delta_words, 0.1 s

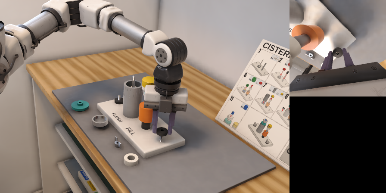R 84 521 796, 0 100 0, 100 0 -5, 31. Base. Camera 595, 3 47 88, 100 -7 0

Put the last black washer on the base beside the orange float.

R down 5 close 5 B500500500
